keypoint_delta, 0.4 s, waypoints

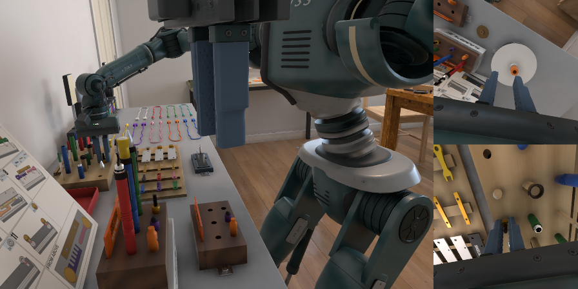R -340 305 876, 1 100 1, -98 1 -20, 11. L -1 63 246, -2 100 1, 41 1 -91, 27. Base. Camera 354, -1 30 95, 100 5 0

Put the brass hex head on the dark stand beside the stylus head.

R513447489489501497510500502 B500500500
